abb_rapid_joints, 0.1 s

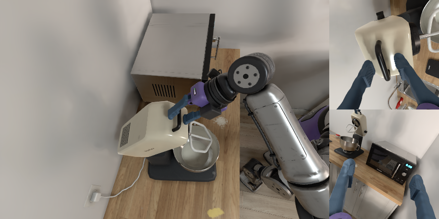R joints 35 55 28 123 -56 77 -14, 342 -295 429, 41 91 -7, 91 -40 11, 100. L joints 11 130 16 83 -87 95 -41, 376 620 500, 35 58 -74, -43 -60 -67, 38. Torso joints 251. Camera 200 722 917, 46 -16 -87, -54 -83 -13
T_ROB_R: MoveAbsJ [35.0,55.1,28.5,122.8,-56.4,76.9,-14.1], vmax, fine, tool0;
T_ROB_R: g_MoveTo 100.0;
T_ROB_L: MoveAbsJ [11.1,129.5,16.3,82.9,-87.1,95.4,-40.6], vmax, fine, tool0;
T_ROB_L: g_MoveTo 37.6;
Set_torso [250.8];

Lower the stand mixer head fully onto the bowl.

T_ROB_R: MoveAbsJ [35.0,55.0,28.5,122.8,-56.4,76.9,-14.2], vmax, fine, tool0;
T_ROB_L: MoveAbsJ [11.1,129.6,16.4,83.0,-87.1,95.4,-40.6], vmax, fine, tool0;
T_ROB_L: g_MoveTo 6.6;
